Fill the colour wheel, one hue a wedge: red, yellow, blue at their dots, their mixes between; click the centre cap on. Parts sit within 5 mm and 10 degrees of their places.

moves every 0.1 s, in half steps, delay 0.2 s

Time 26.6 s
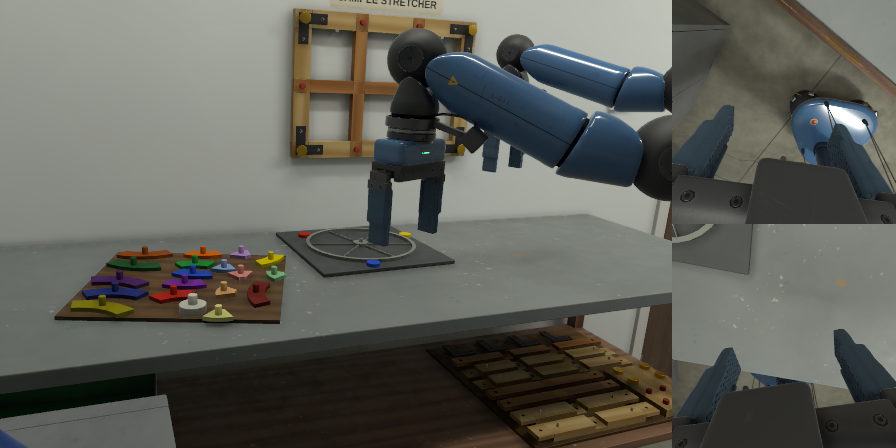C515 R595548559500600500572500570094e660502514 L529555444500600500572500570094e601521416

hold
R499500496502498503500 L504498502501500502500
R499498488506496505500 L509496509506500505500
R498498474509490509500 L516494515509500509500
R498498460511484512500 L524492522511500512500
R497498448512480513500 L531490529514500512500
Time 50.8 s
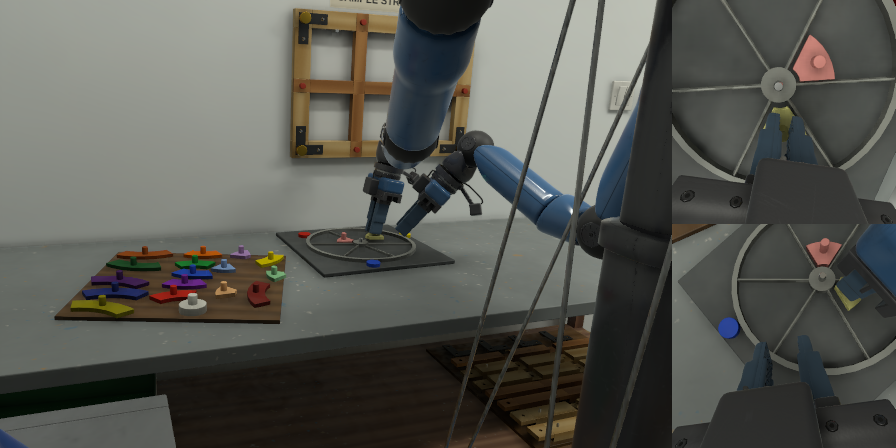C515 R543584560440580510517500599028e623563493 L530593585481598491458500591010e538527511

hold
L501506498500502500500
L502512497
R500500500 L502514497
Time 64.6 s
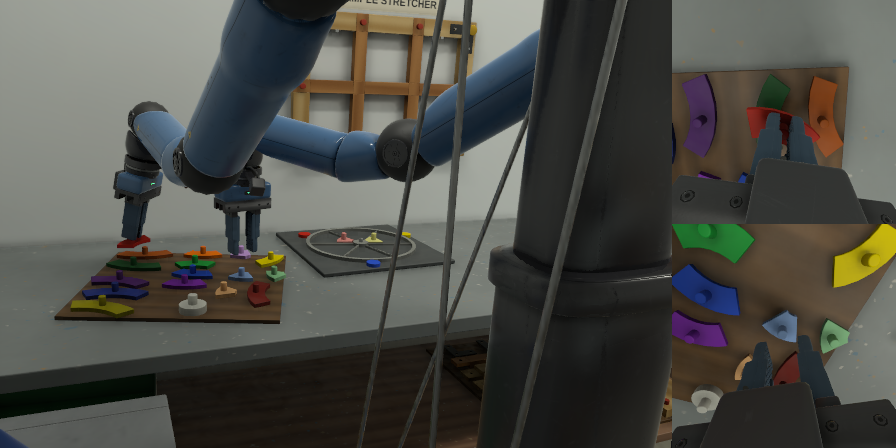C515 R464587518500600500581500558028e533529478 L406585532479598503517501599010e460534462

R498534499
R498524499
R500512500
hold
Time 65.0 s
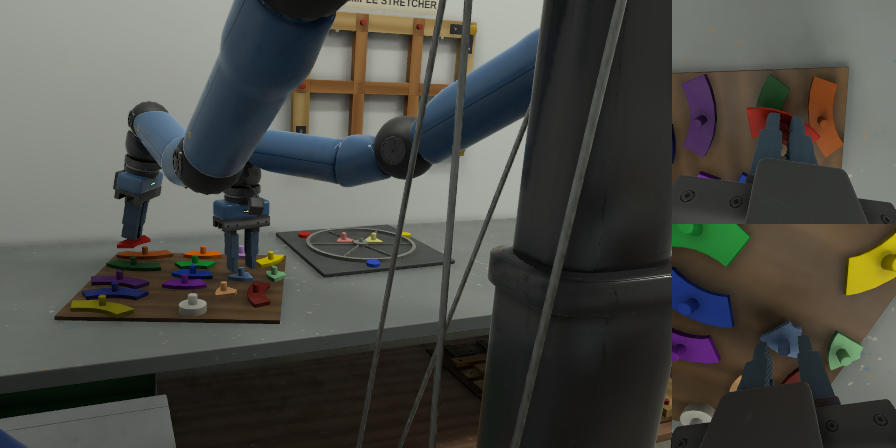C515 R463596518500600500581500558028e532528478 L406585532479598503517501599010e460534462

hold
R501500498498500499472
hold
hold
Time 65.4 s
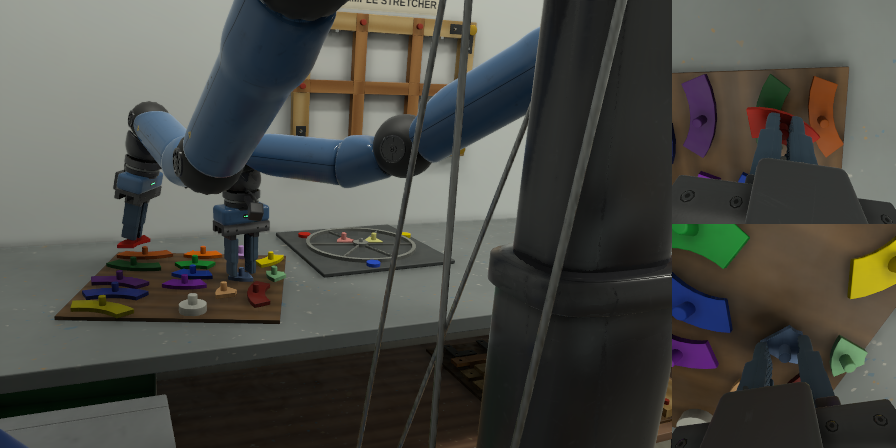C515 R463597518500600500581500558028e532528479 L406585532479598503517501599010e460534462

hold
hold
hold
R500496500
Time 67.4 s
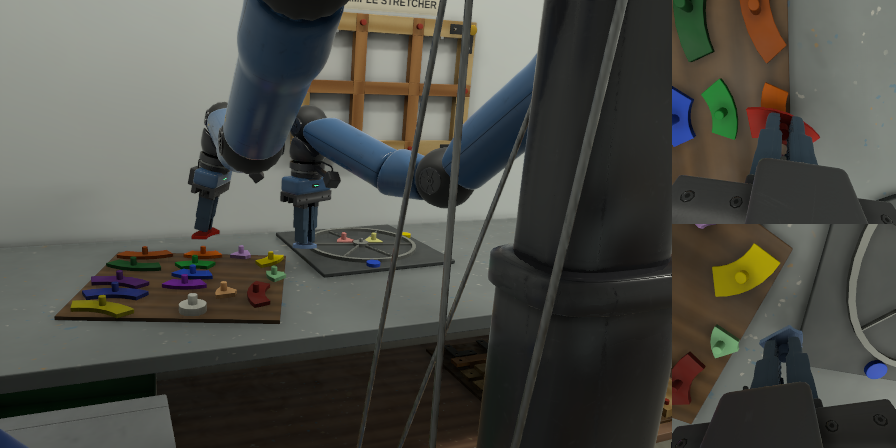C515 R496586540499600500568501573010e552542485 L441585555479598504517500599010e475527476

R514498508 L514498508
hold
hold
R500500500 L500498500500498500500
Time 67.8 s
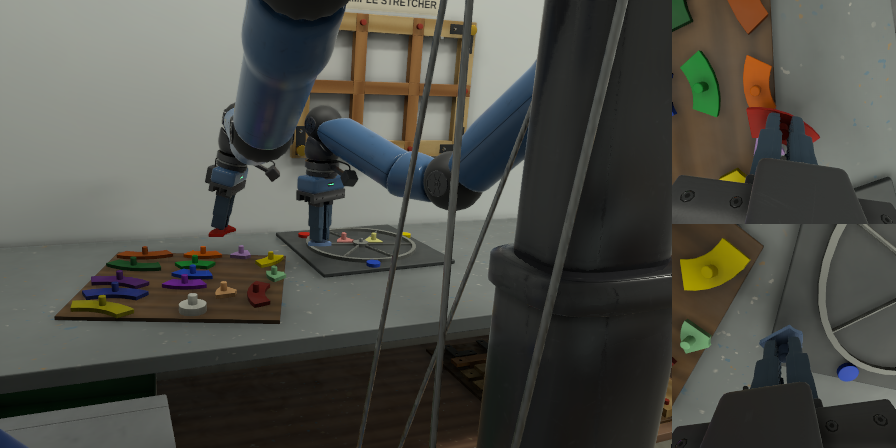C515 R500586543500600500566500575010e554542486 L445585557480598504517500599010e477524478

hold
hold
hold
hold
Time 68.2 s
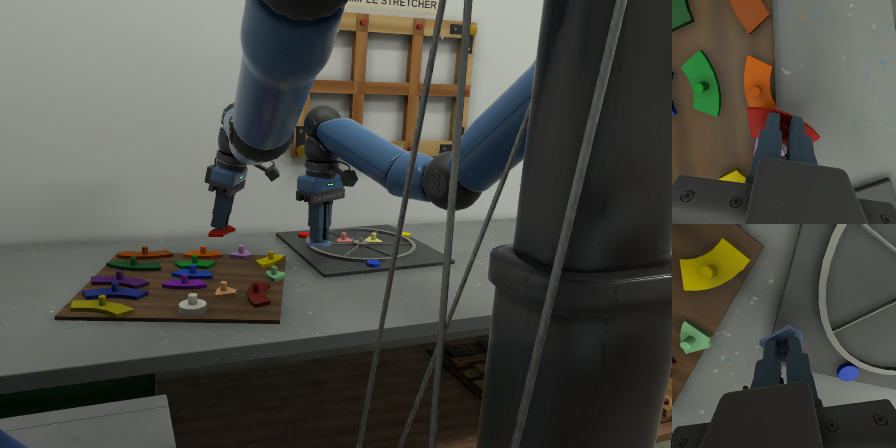C515 R500586543500600500566500575010e554542486 L445585558480598504516500599010e477524478

B502496500
B507486500
L502500501 B513472500
B519459500
B522452500
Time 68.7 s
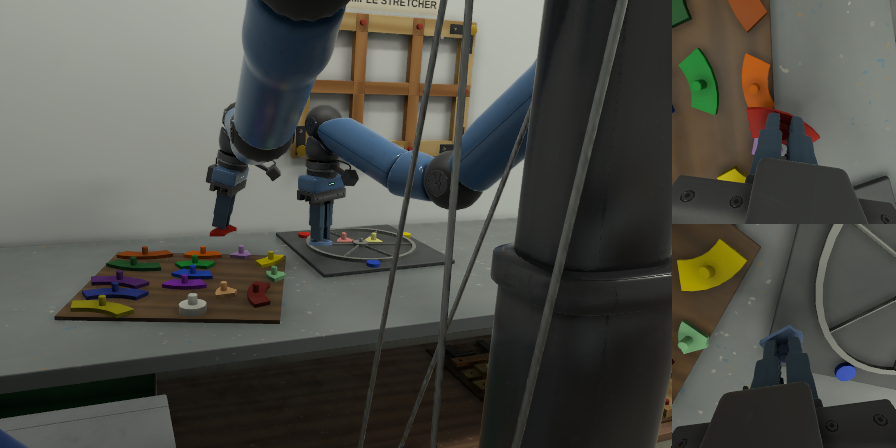C515 R501585545501600501566499575010e558542491 L447585560480598504516499599010e481524482

R508502507 B523450499
B521455499
R496498495500500500500 B517465500
B510479501
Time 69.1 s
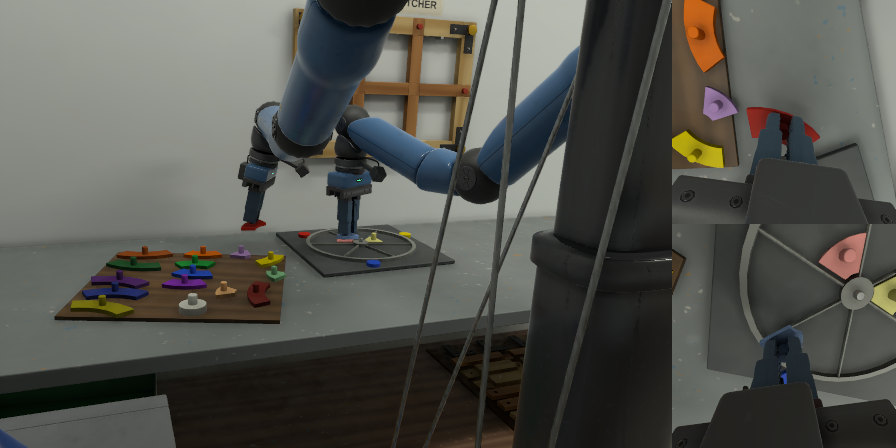C515 R517586561500600500566500575010e571542503 L463585575479598504516500599010e494524495

B504493500
hold
hold
hold
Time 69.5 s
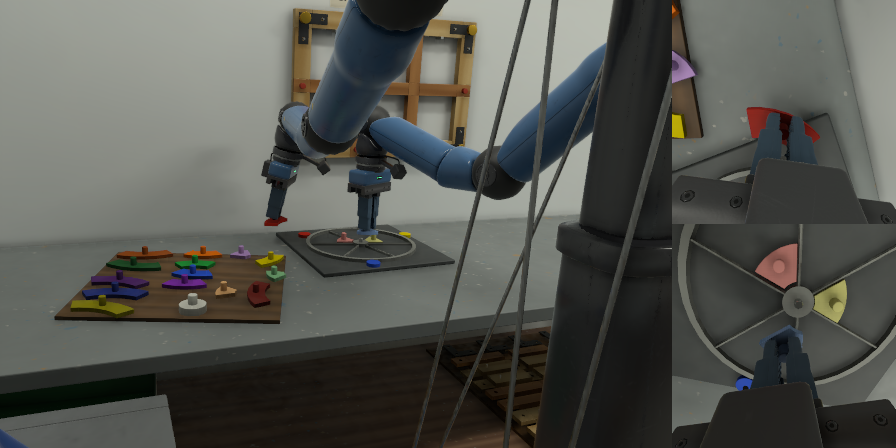C515 R526586570499600499566501575010e579542512 L471585585479598503516500599010e502524504

hold
R505500503
hold
hold
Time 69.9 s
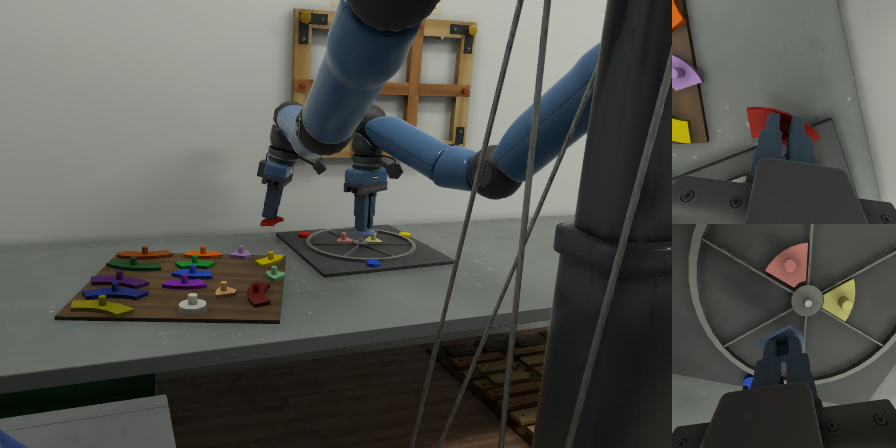C515 R524586568500600500566500575010e579542512 L470585583480598504516499599010e501524503

hold
hold
R501508498
R501518498
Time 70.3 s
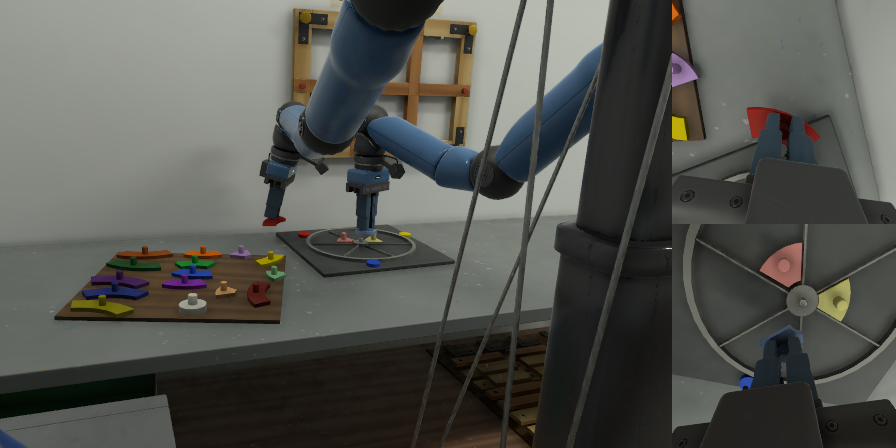C515 R525586568500600500566500575010e579542512 L470585584480598504516500599010e502524504

R500526500
R498528499
R499526497
R501522498
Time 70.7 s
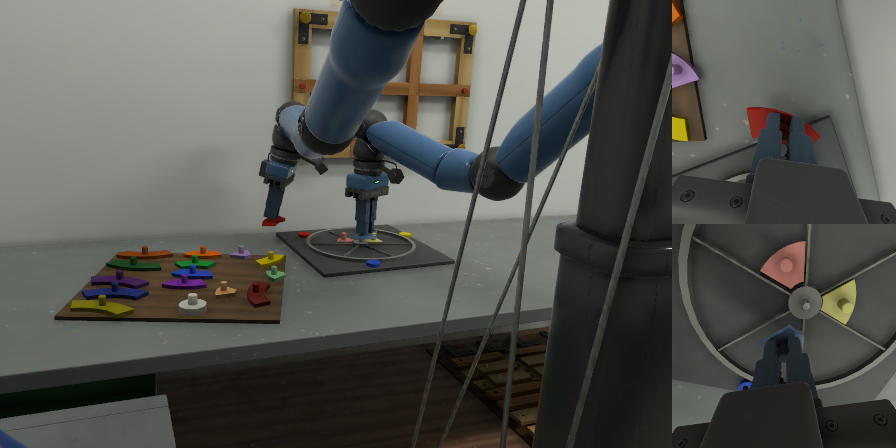C515 R525589568500600500566500575010e579543511 L470585584480598504516500599010e502524504

R500518500
R500512500
R501506503
R500504504
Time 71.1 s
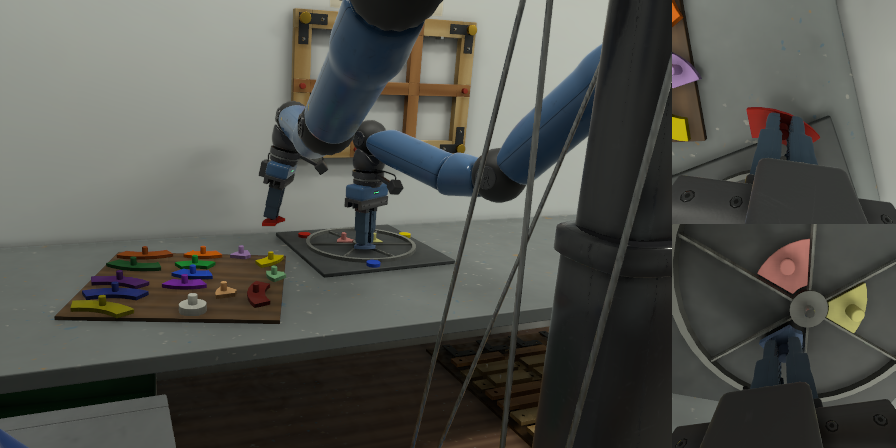C515 R524595568500600500566500575010e580543511 L470585584480598504516500599010e502524504

R500502504
R499500502500502500511
R500500500
hold
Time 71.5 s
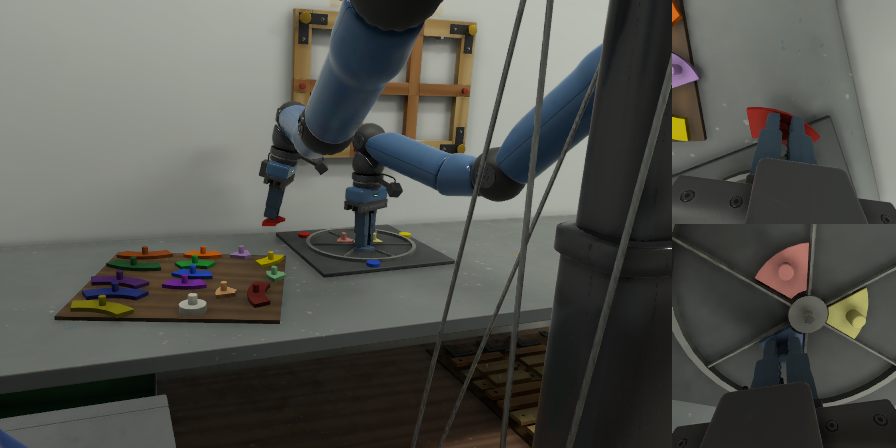C515 R524596569500600500566500575010e579543511 L470585584480598504516500599010e502524504

hold
hold
hold
R500498500
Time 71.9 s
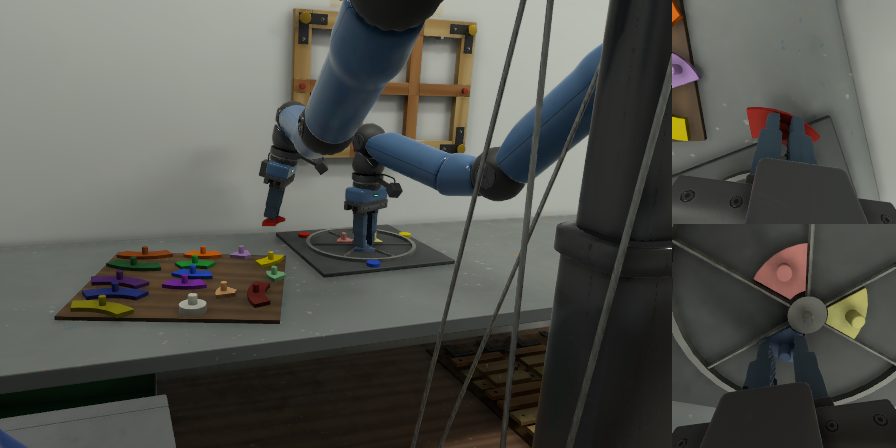C515 R524596569500600500567500575021e579543511 L470585584480598504516500599010e502524504

R500486500
R500474500
R500464500
R503462499
R511466504
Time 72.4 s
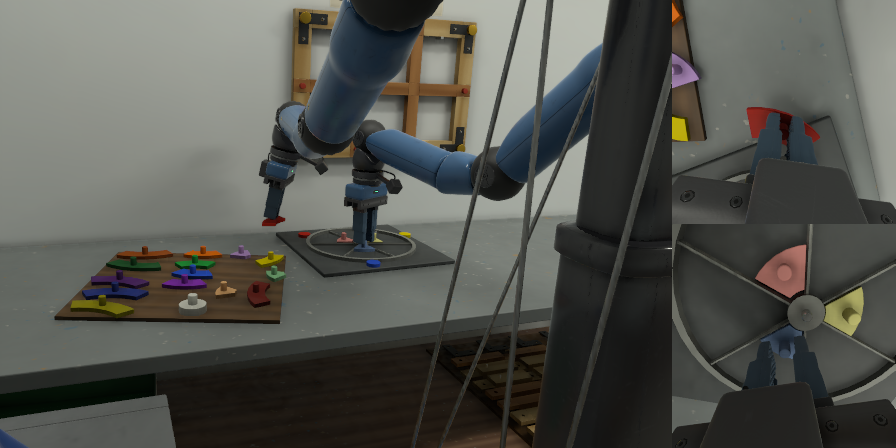C515 R524593569500600500567500575021e579542512 L470585584480598504516500599010e502524504

R525476513500500500507 L503498499
R547488523 L513498501
R565498531 L530500501
R577500539 L552500503
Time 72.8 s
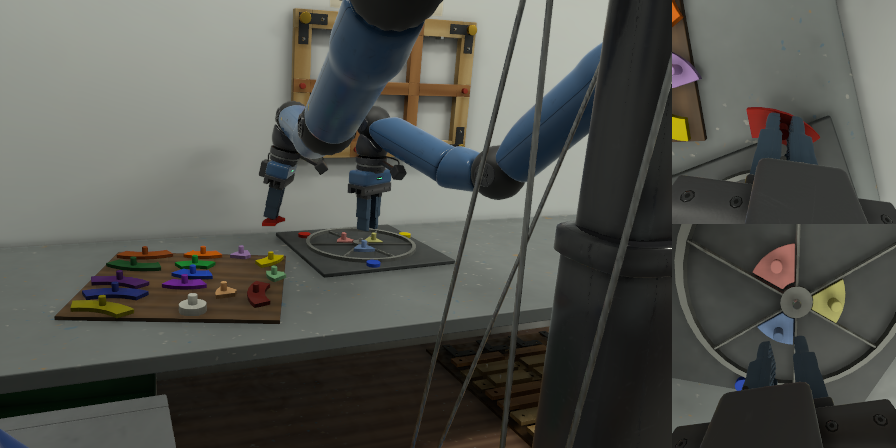C515 R527586570500600500567500575021e580542513 L470585584480598504516499599010e502524504

R584498543 L571500505
R587500545 L588500505
R586500544 L595498505
R579500540 L590498504
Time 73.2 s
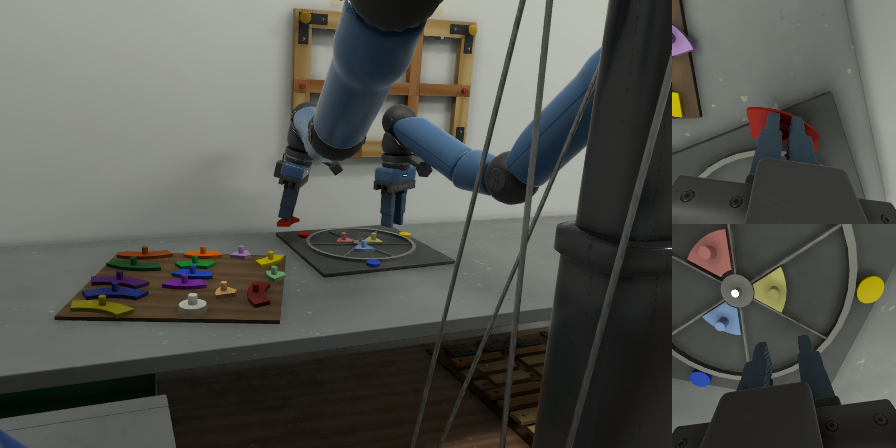C515 R543586578500600500567501575028e588545515 L481585584480598504516499599010e507527503

R570498534 L579502505
R552498526 L556508503
R532500517 L536514502
R514500508 L516522500
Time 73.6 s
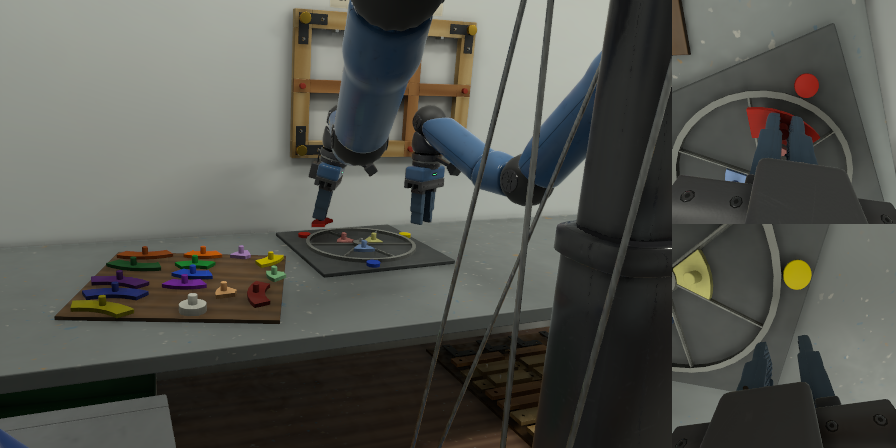C515 R560586587499600500567501575028e596546518 L500585585479598504516500599010e516528503

L505526499
L501524498
L500516500
hold
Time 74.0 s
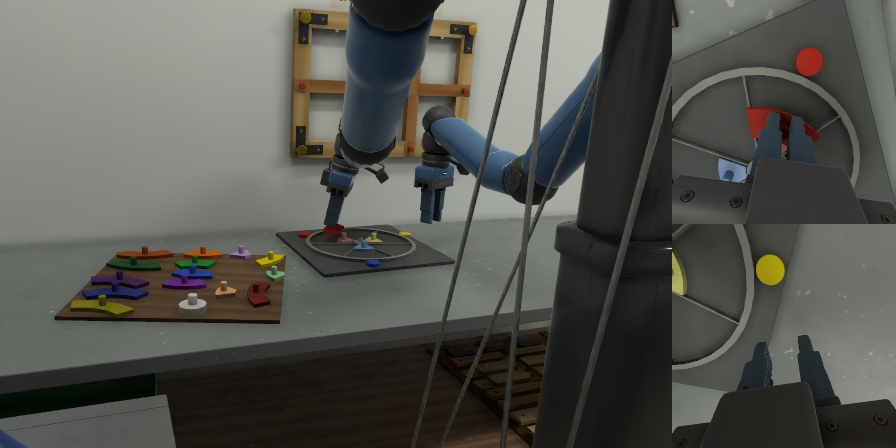C515 R565586590500600500567500575028e597546519 L505590586480598504516500599010e519528504

hold
hold
hold
hold
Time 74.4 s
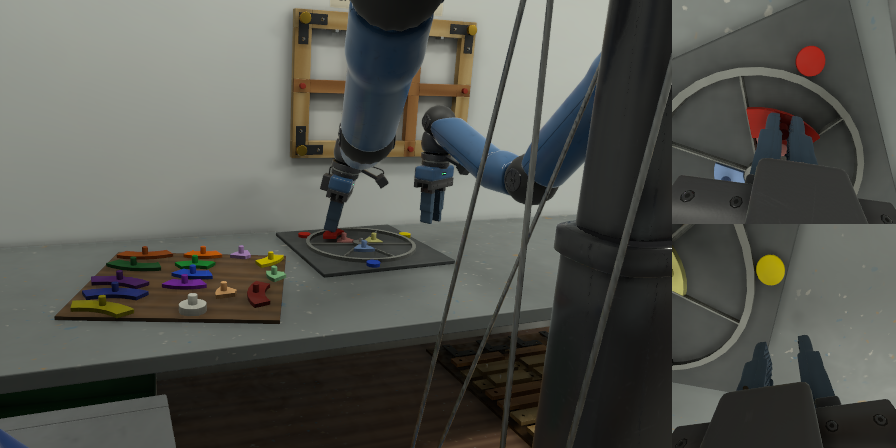C515 R565586590500600500567500575028e597546519 L505592586480598504516499599010e519527504

L502500501
R502498501
hold
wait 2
L498506499
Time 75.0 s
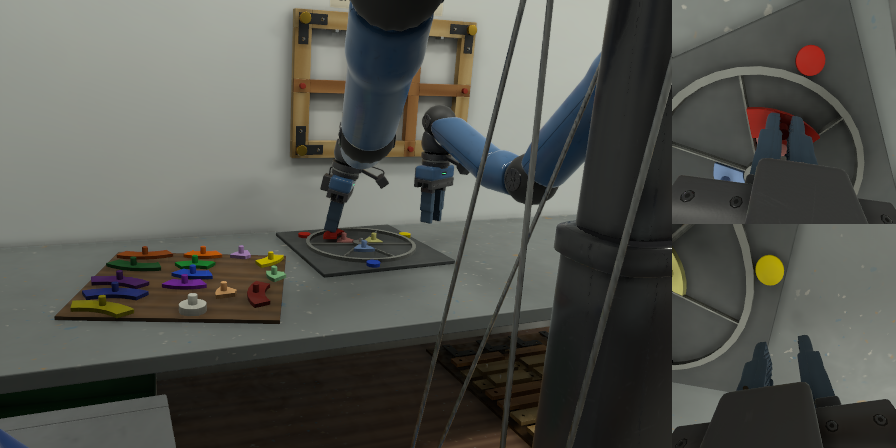C515 R565586590500600500567500575028e597546519 L505592586480598504516500599010e519527504

L497512501497502501500
L499512502
L502510501500500500500
L503508499
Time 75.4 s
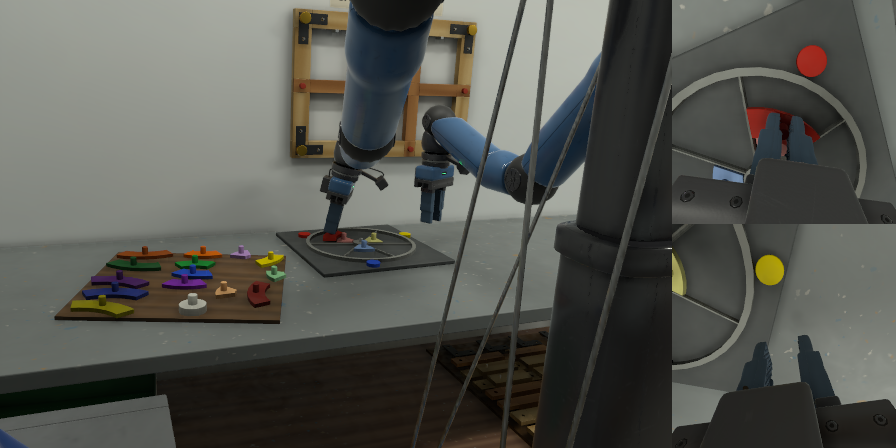C515 R565586590500600500567500575028e597546519 L505594586479598503517500599010e519526505

L504504498
L504502498
L502502497500500500511
hold
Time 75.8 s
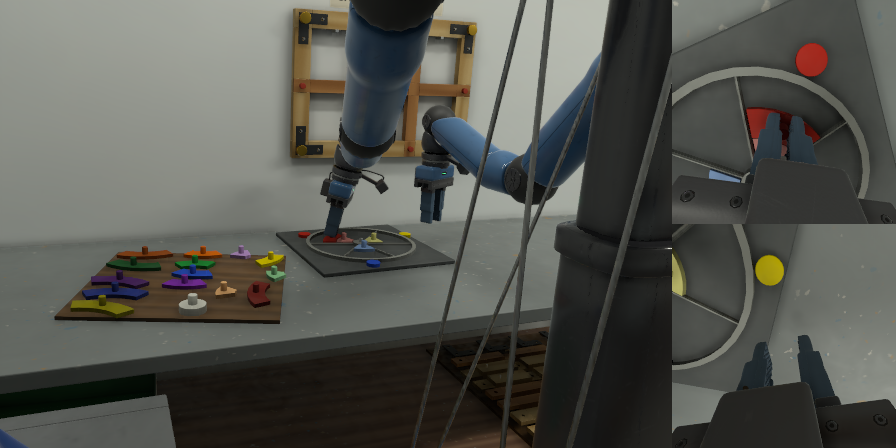C515 R565586590500600500567500575028e597546519 L506595586479598503517500599010e519525505

hold
hold
hold
hold
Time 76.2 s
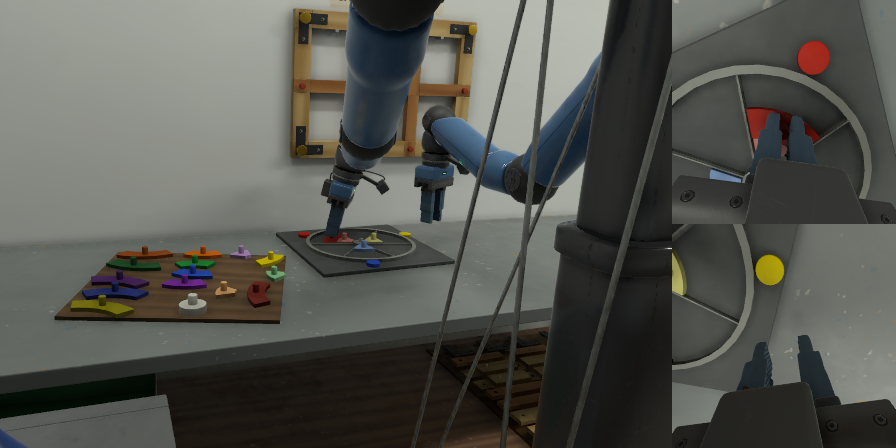C515 R565586590500600500567500575028e597546519 L506596586479598503517500599014e519526505

L500496500
L500486500
L500472500
L500462500
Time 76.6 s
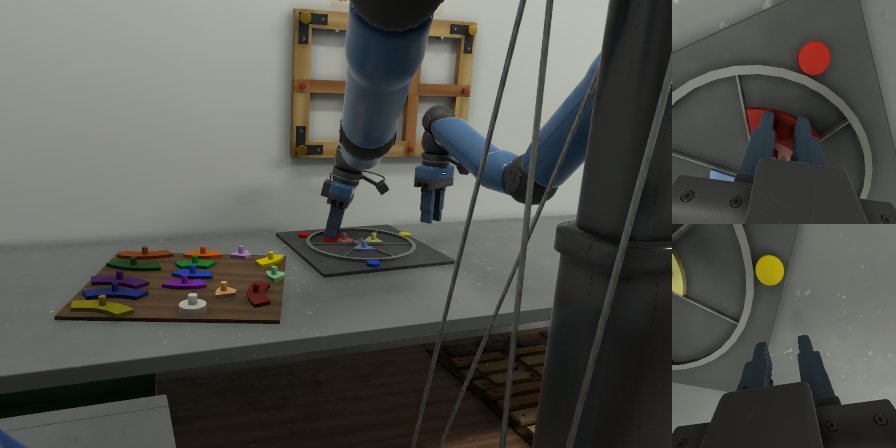C515 R565586590500600500567500575028e597546519 L506596586479598503517500599021e519526505

L498460499500498500500
L490468494500490500500
L478478487500482500507
L460488477500472500500
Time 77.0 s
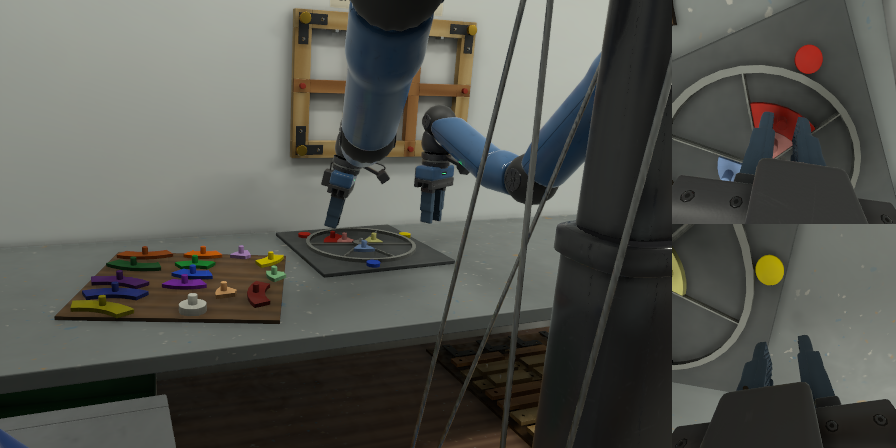C515 R565586590500600500567500575028e597546519 L505587586479598503515500599021e519527504

L444496469500466500500
L434498463500462500500
L427500459500462500500
L425500458500464500500
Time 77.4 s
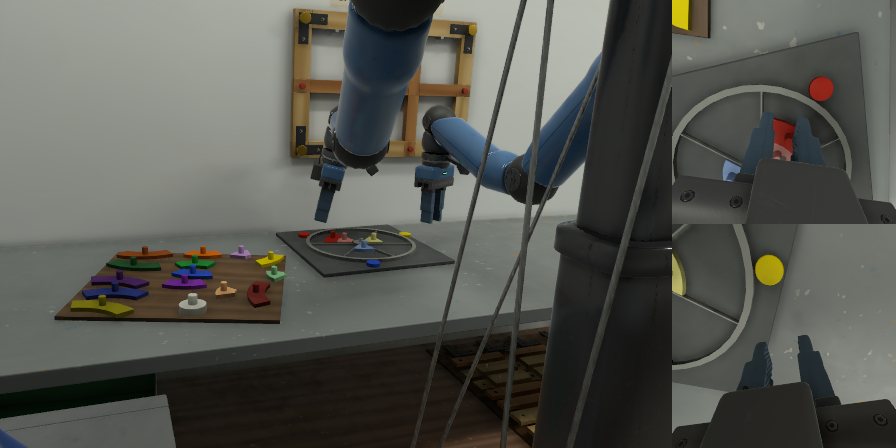C515 R565586590500600500567500575028e597546519 L496585580479598499493500600021e513531501

L425500458500464500500
L425500458500462500500
L425500458497462501500
L425498458497464501500
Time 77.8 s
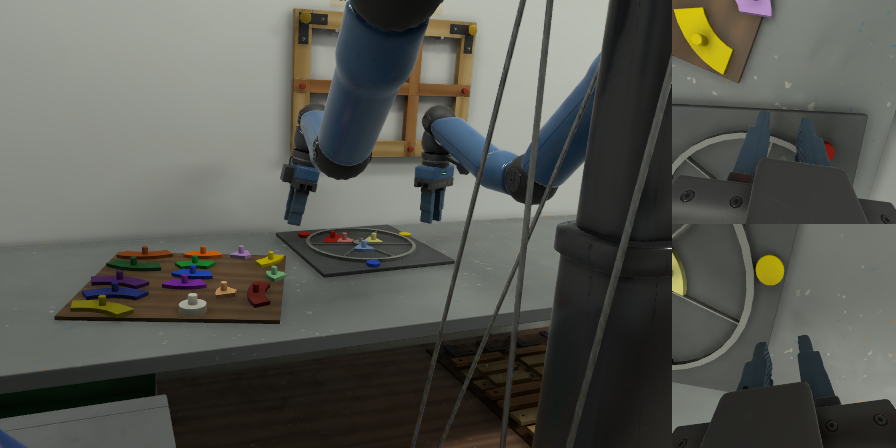C515 R565586590500600500567500575028e597546519 L479585571481598493465500594028e505534497

L425498458500464500500
L427500459500462500500
L427500459499462502500
L427498459499464502500
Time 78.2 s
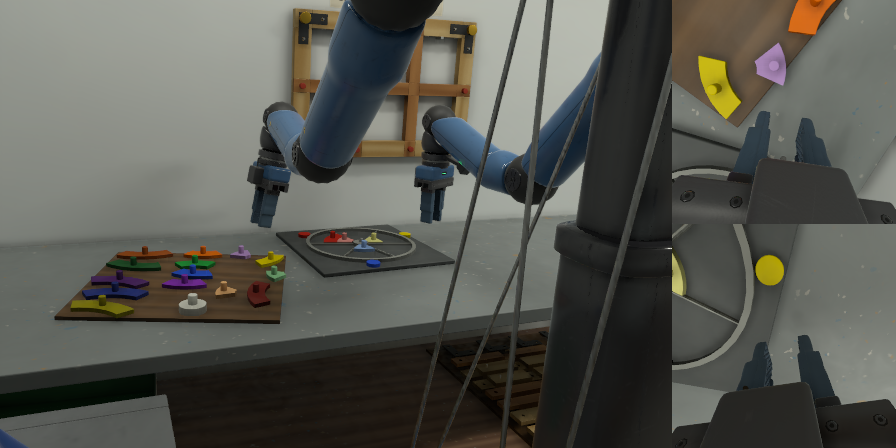C515 R565586590500600500567500575028e597546519 L464585563484598488443500582028e499535494

L427498459500464500500
L432498462500464500500
L440500467500464500500
L456500476502470501500
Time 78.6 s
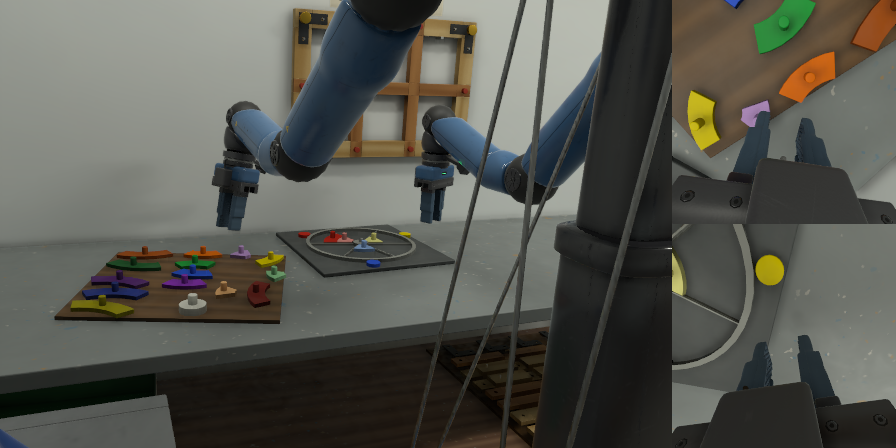C515 R565586590500600500567500575028e597546519 L446585553488598483420501560028e488533491

L472498484500476500500
L488498493
L498498499499496502500
hold
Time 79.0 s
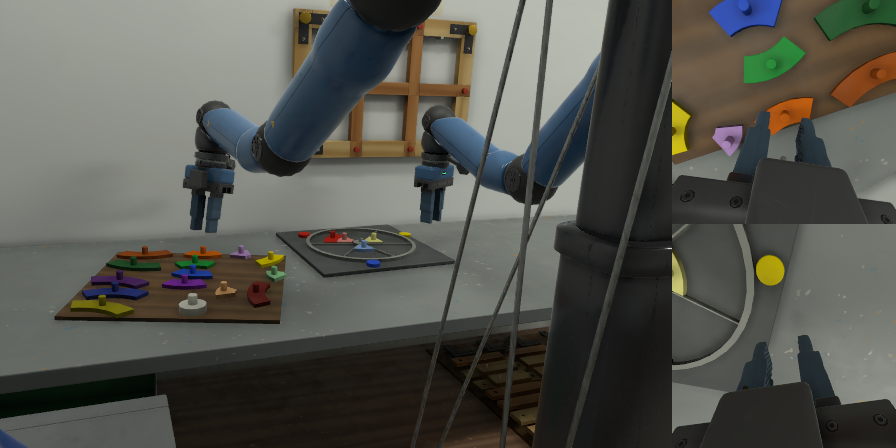C515 R565586590500600500567500575028e597546519 L438585548492598481409501542028e483531491

hold
L500514500
L499530502502502501500
L499538502
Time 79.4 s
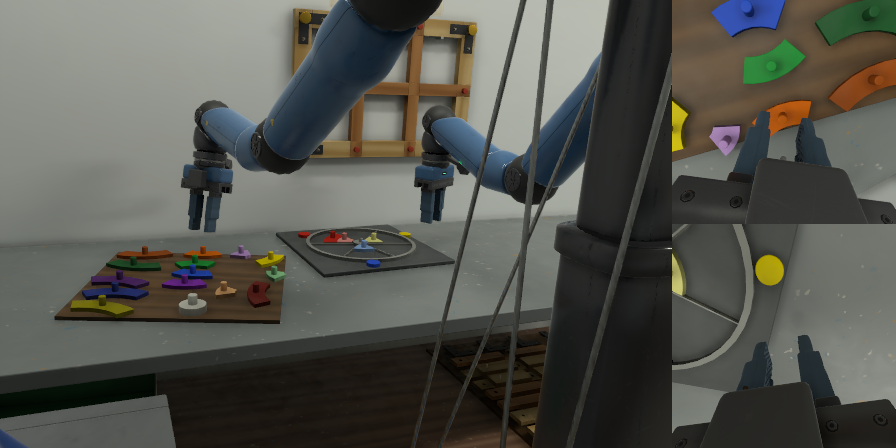C515 R565586590500600500567500575028e597546519 L438585548492598481409500541028e484531491

L500540500
L500534500
L500524500
L500512500
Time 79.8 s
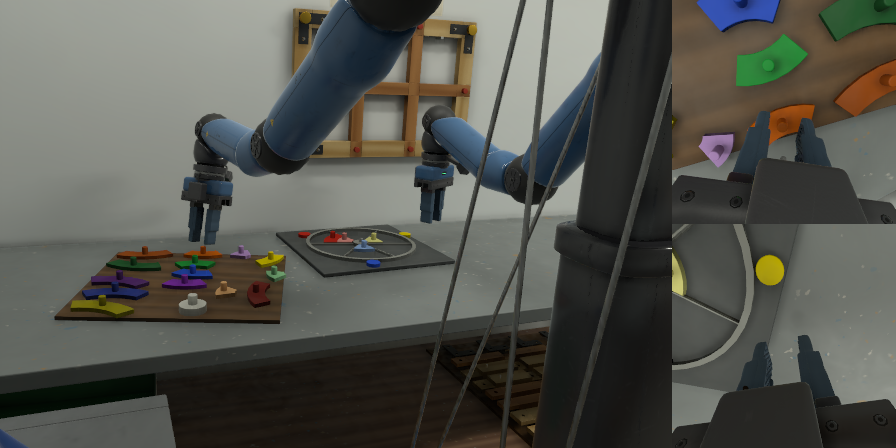C515 R565586590500600500567500575028e597546519 L438594549491598481409500542028e484531491

hold
hold
L501498498500500500472
hold
L500500500
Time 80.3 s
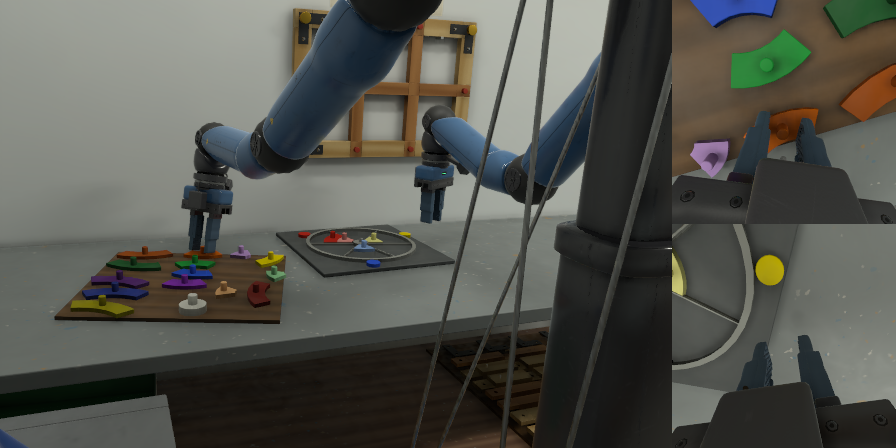C515 R565586590500600500567500575028e597546519 L438597549491598481409500542028e484531491

hold
hold
hold
hold
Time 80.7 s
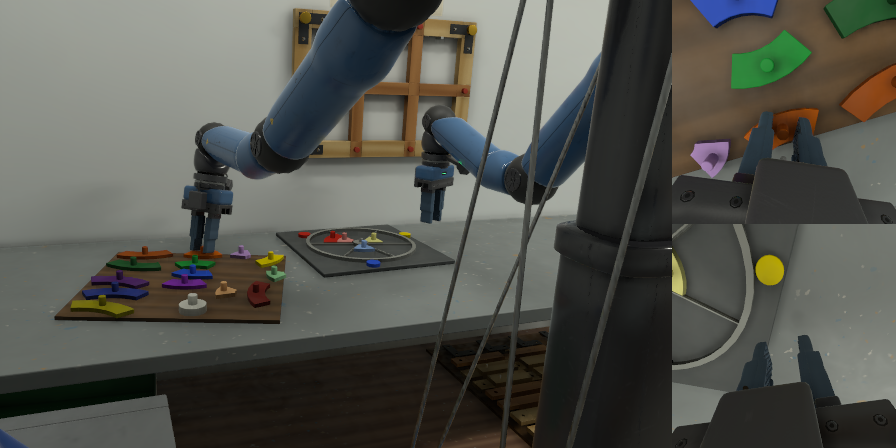C515 R565586590500600500567500575028e597546519 L438597549491598481409500542011e484531491

hold
L500496500
L500484500
L500470500
L501462498
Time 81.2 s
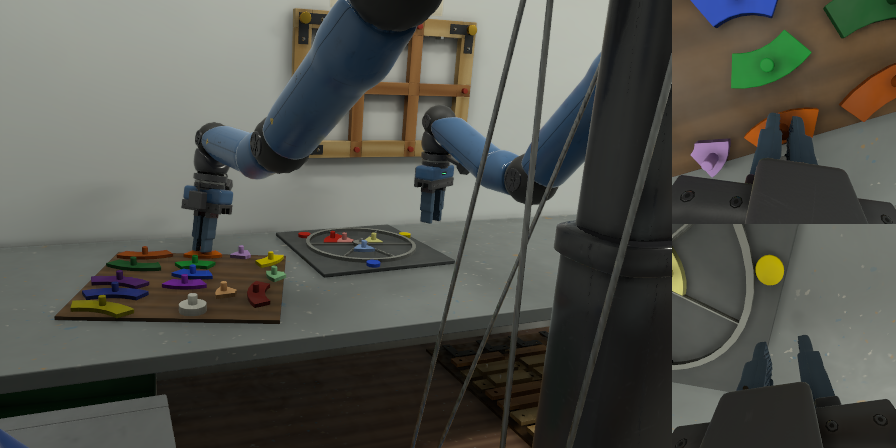C515 R565586590500600500567500575028e597546519 L438596549491598481409500542010e484531491

L501458498500502500500
L505464503500510500500
L510474506500518500500
L517486510500526500500
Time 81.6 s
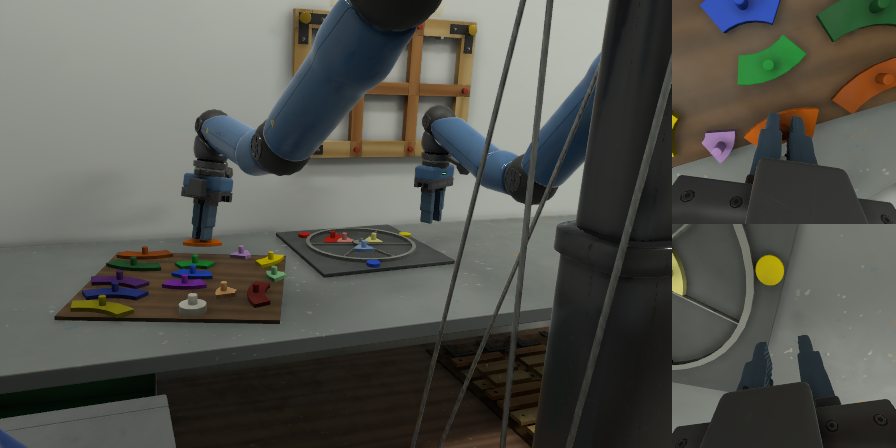C515 R565586590500600500567500575028e597546519 L438588549491598482410499543010e484532491

L526496515498534499500
L531500518498536499500
L532498521500536500500
L534500520500538500500
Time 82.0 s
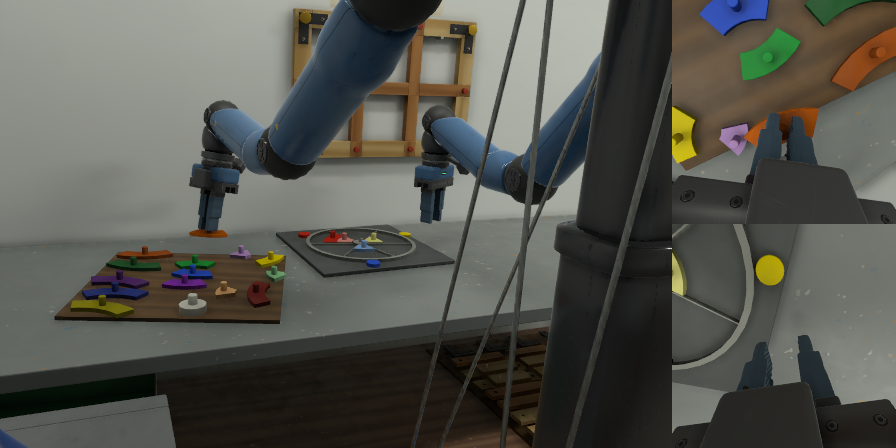C515 R565586590500600500567500575028e597546519 L442585552487598484421500562010e488534491

L534500520500536500500
L533500522500536500500
L533498522501536498500
L534500520501536498500
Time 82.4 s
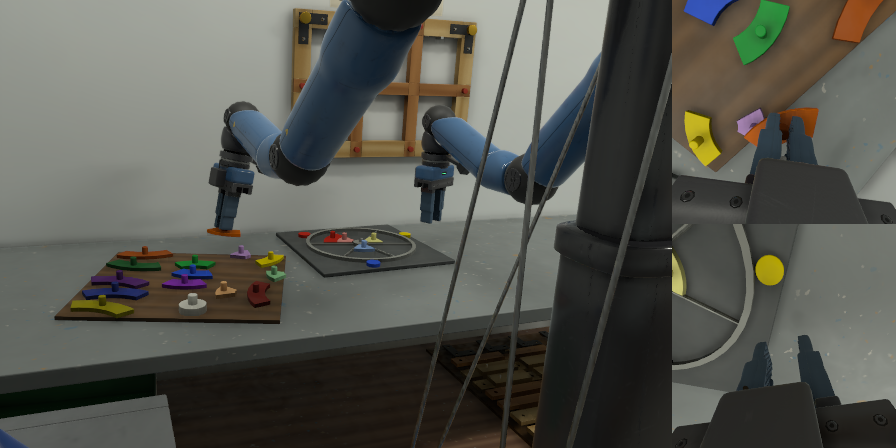C515 R565586590500600500567500575028e597546519 L449585556483598488442500581010e493536491

L534500520500536500500
L536498521500536500500
L533498522500536500500
L533500522502536501500
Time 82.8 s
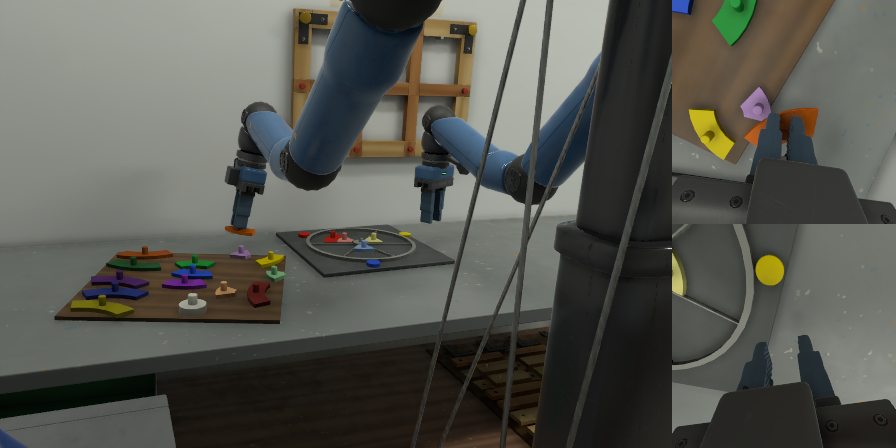C515 R565586590500600500567500575028e597546519 L456585561481598492463500593010e496537491

L534500520502536501500
L536500521500536500500
L536498521500536500500
L536498521500538500500
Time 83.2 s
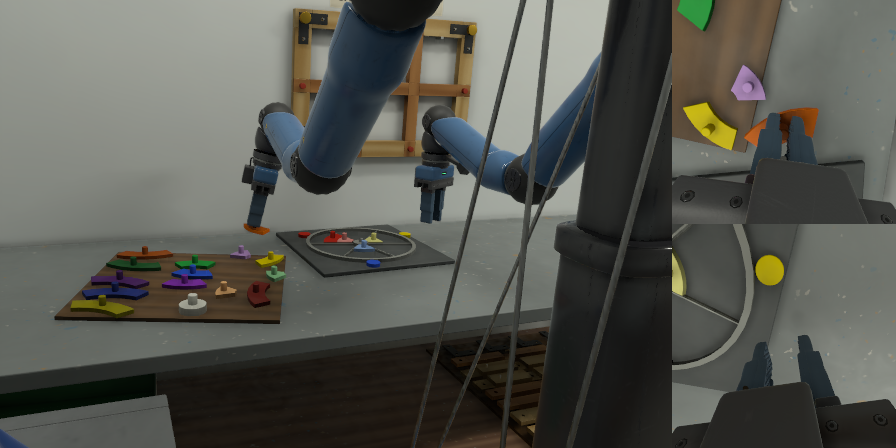C515 R565586590500600500567500575028e597546519 L465585566479598499494500600010e501539491

L533500522500536500500
L535500523501536498500
L536500521501536498500
L536500521500536500500
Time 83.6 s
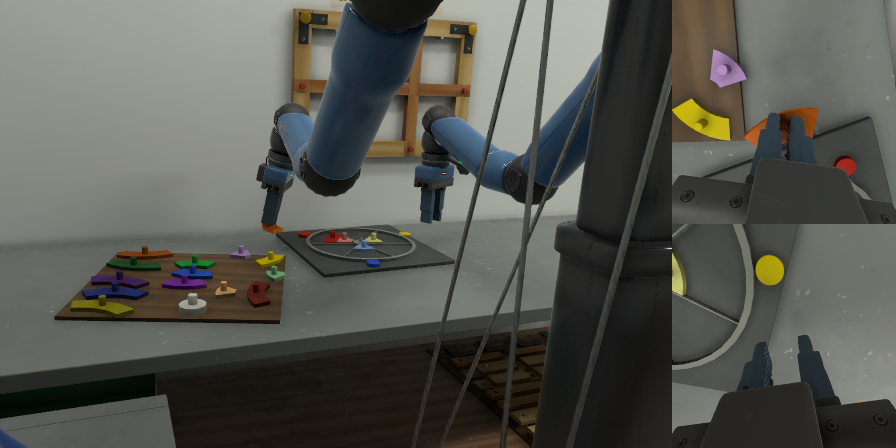C515 R565586590500600500567500575028e597546519 L472585571480598505522500598010e505539492

L536498521500536500500
L536498521500536500500
L536498521500536500500
L536500521500536500500
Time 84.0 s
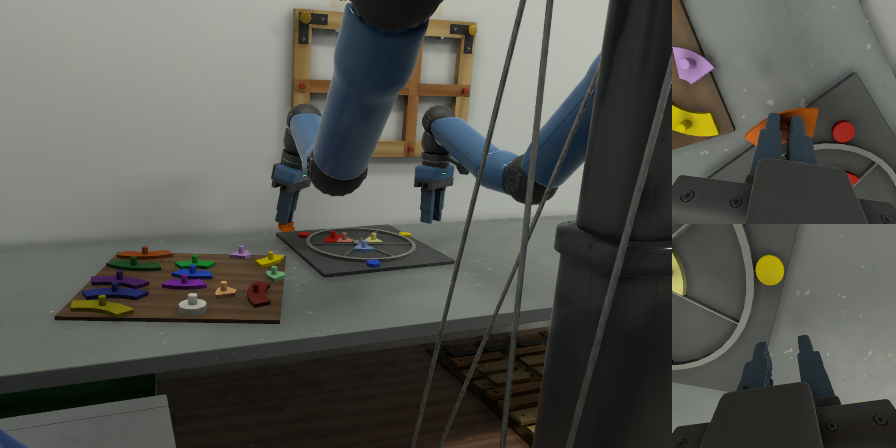C515 R565586590500600500567500575028e597546519 L480585576482598510548500588010e507539492

L536500521500536500500
L537498520500538500500
L537498520501536498500
L537500520501536498500
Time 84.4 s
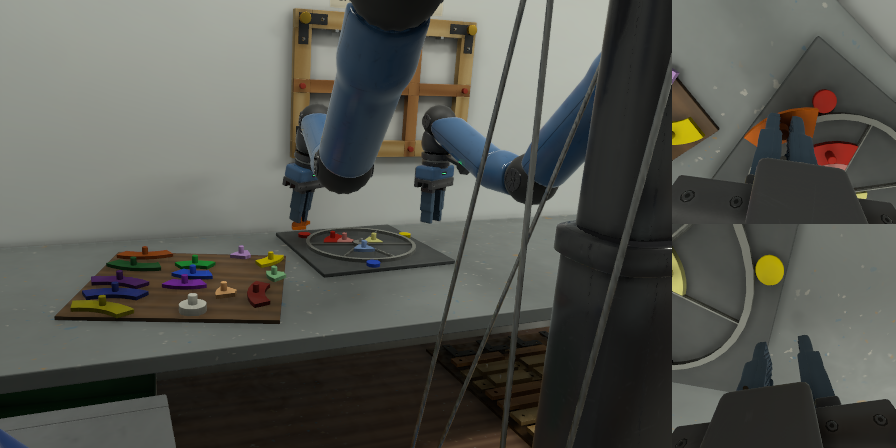C515 R565586590500600500567500575028e597546519 L487585580485598514568500574010e510538494

L536500521500536500500
L536498521500536500500
L536498521500536500500
L537500520500536500500
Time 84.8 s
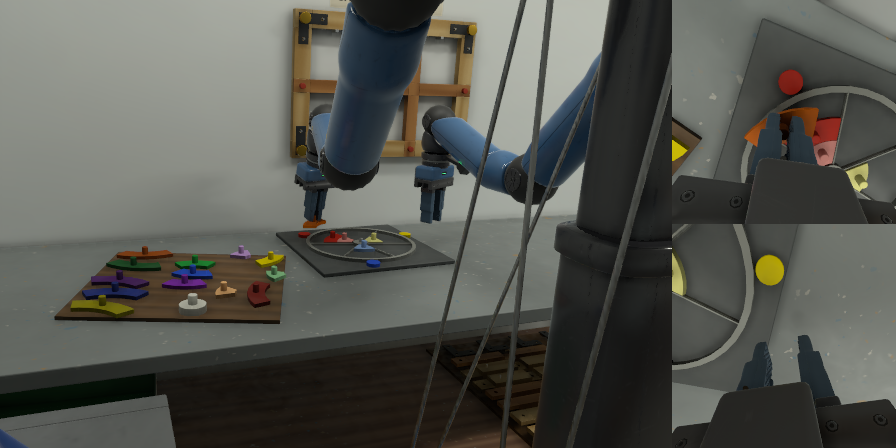C515 R565586590500600500567500575028e597546519 L496585585490598518585500552010e512537495

L537500520500536500500
L537498520500536500500
L537498520500536500500
L537498520501538498500
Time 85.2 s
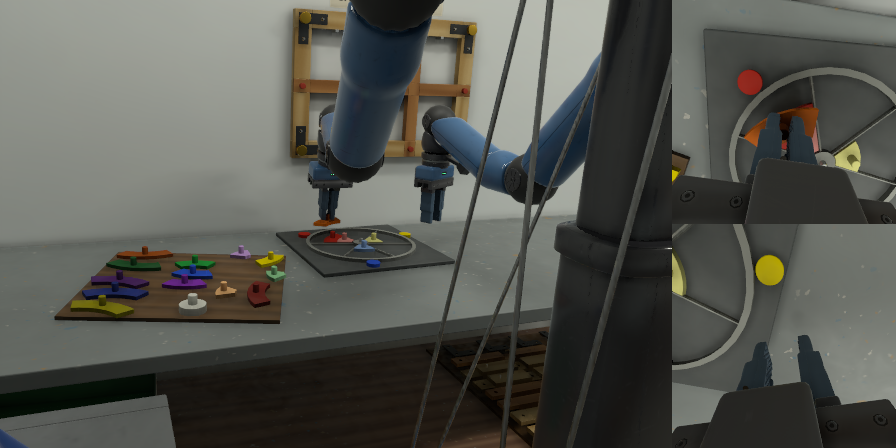C515 R565586590500600500567500575028e597546519 L505585590495598520597500523010e515533499

L537498520501538498500
L535500519500536500500
L535498519502536501500
L535498516500536500500
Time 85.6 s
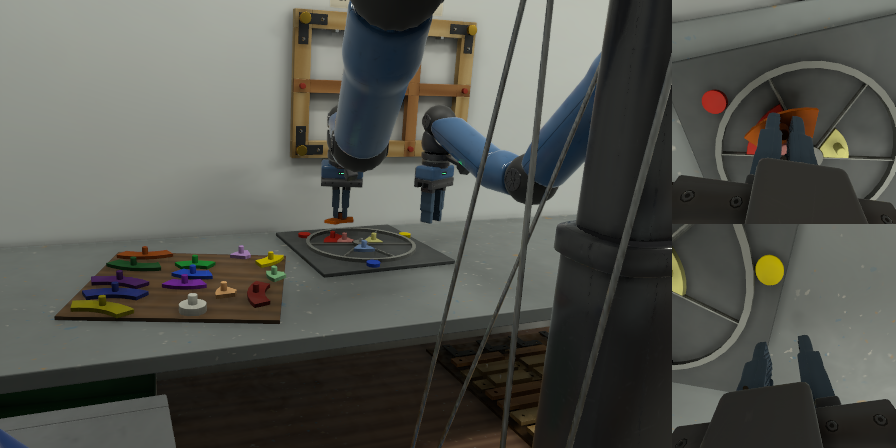C515 R565586590500600500567500575028e597546519 L513585594502598520600499495010e517528503

L530500516500534500500
L523506511500530500500
L515516506500524500500
L506522501
